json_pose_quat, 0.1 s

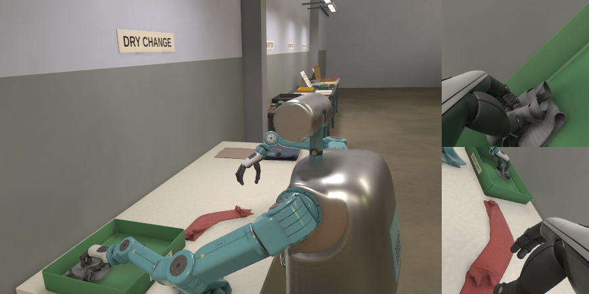R 498 -371 965, 5 5 -100, 70 71 7, 54, tips 15 12 125, 21 81 126, 4 81 126. L 780 302 831, 50 9 -86, -85 -14 -50, 4, tips 12 -47 122, 22 -63 124, 5 -67 125. Base. Camera -170 957 1539, 50 -82 -26, -86 -51 -5
{"right": {"position": [0.498, -0.371, 0.965], "rotation": [0.014, 0.380, 0.924, 0.031], "gripper": 0.054, "thumb": [0.015, 0.012, 0.125], "index": [0.021, 0.081, 0.126], "middle": [0.004, 0.081, 0.126]}, "left": {"position": [0.780, 0.302, 0.831], "rotation": [0.200, -0.738, 0.623, -0.167], "gripper": 0.004, "thumb": [0.012, -0.047, 0.122], "index": [0.022, -0.063, 0.124], "middle": [0.005, -0.067, 0.125]}, "base": [0.000, 0.000, 0.000]}

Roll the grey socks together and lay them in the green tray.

{"right": {"index": [0.021, 0.082, 0.126]}, "left": {"position": [0.780, 0.302, 0.826], "rotation": [0.200, -0.738, 0.623, -0.166], "gripper": 0.000, "thumb": [0.018, -0.068, 0.111], "index": [0.021, -0.049, 0.119], "middle": [0.005, -0.059, 0.122]}}
